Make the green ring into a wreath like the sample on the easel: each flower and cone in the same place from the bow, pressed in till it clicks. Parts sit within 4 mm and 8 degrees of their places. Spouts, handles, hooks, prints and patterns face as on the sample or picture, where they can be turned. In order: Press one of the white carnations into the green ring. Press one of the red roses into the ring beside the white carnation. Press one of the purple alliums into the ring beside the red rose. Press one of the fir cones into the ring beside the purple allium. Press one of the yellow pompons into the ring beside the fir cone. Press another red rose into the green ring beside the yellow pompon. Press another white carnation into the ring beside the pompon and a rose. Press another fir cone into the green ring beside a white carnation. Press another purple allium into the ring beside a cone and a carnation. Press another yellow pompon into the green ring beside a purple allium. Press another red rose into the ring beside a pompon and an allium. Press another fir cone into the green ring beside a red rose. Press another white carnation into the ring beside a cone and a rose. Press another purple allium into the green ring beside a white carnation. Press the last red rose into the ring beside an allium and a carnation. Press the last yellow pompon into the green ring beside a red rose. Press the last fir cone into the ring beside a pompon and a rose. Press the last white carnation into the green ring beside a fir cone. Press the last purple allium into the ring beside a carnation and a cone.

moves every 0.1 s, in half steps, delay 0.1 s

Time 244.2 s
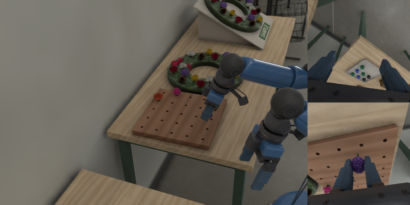C535 R532702509468594514459500409027e626672514 L552688422470595498508500400094e637673411

R495482603500518500500
R496494608500518500500
R494498609502518499500
R494500609502518499500
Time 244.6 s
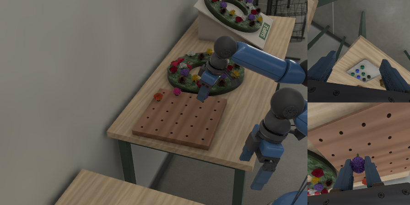C535 R531698531471594517448499415027e623672517 L552688422470595498508500400094e637673411

R494500609500520500500
R496500608500520500500
R496498608503518501500
R496500608503518501500
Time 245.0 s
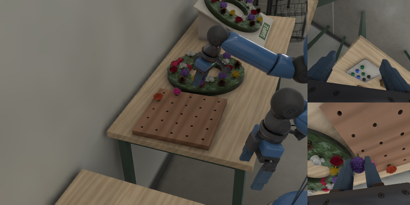C535 R530698555474594521436499423027e619671522 L552688422470595498508500400094e637673411

R494500609502518499500
R494500609500520500500
R496498608501520502500
R496498608503518501500
